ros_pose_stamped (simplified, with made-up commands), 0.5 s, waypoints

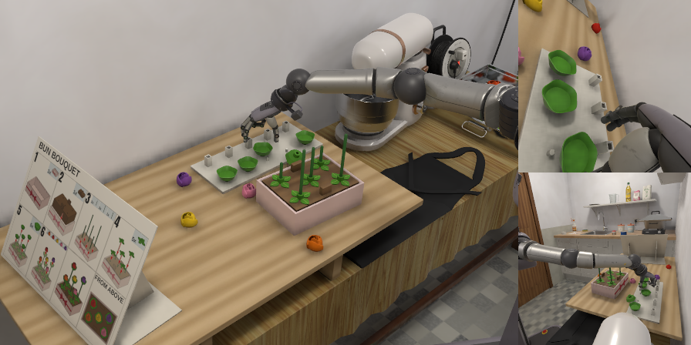R 594 -528 187, 0 0 -100, 98 -22 0, 72, tips 13 -3 104, 20 82 105, 6 81 106, -8 34 55. Base. Camera 870 934 1167, -15 -79 -59, -99 17 2
pose: {position: {x: 0.5936, y: -0.5283, z: 0.1866}, orientation: {x: 0.781, y: 0.624, z: -0.003, w: 0.000}}
gripper: {position: 0.0718}
thumb: {thumb_x: 0.0127, thumb_y: -0.0028, thumb_z: 0.1044}
index: {index_x: 0.0203, index_y: 0.0819, index_z: 0.1052}
middle: {middle_x: 0.0056, middle_y: 0.0813, middle_z: 0.1056}
ring: {ring_x: -0.0082, ring_y: 0.0341, ring_z: 0.0553}
base: {forward: 0.0000, left: 0.0000, turn_left: 0.000}

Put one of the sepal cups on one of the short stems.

pose: {position: {x: 0.5918, y: -0.5279, z: 0.1847}, orientation: {x: 0.784, y: 0.621, z: 0.000, w: 0.003}}
gripper: {position: 0.0717}
thumb: {thumb_x: 0.0128, thumb_y: -0.0037, thumb_z: 0.1044}
index: {index_x: 0.0202, index_y: 0.0811, index_z: 0.1052}
middle: {middle_x: 0.0055, middle_y: 0.0815, middle_z: 0.1056}
ring: {ring_x: -0.0080, ring_y: 0.0342, ring_z: 0.0549}
base: {forward: 0.0001, left: 0.0001, turn_left: 0.000}
